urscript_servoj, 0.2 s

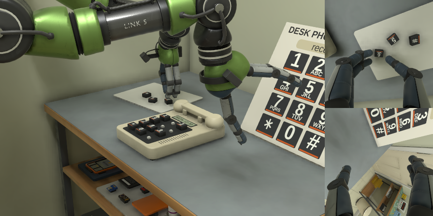R joints 10 -6 105 0 -91 0, 534 -300 1012, 72 -12 -68, 67 -12 73, 126, tips 0 -75 146, 12 74 147, -12 74 147. L joints -8 19 55 -41 -80 -77, 561 224 885, 0 0 -100, 7 100 0, 29, tips 0 23 145, 12 -22 146, -12 -22 146. Torso joints 838. Base. Camera 23 -1002 1339, 36 86 -35, 92 -40 -3
servoj([0.1741, -0.1031, 1.8239, 0.0042, -1.5961, 0.0008]) # right
rq_move(0) # right
set_thumb([0.000, -0.075, 0.146]) # right
set_index([0.012, 0.074, 0.147]) # right
set_middle([-0.012, 0.074, 0.147]) # right
servoj([-0.1401, 0.3347, 0.9629, -0.7089, -1.4028, -1.3400]) # left
rq_move(197) # left
set_thumb([0.000, 0.023, 0.145]) # left
set_index([0.012, -0.022, 0.146]) # left
set_middle([-0.012, -0.022, 0.146]) # left
set_torso([0.838])
set_base([0.000, 0.000, 0.0000])

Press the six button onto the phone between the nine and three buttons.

servoj([0.1743, -0.1046, 1.8258, 0.0044, -1.5963, 0.0006]) # right
servoj([-0.1403, 0.3325, 0.9669, -0.7092, -1.4037, -1.3409]) # left
rq_move(198) # left
set_index([0.012, -0.022, 0.147]) # left
set_base([0.000, 0.000, 0.0001])
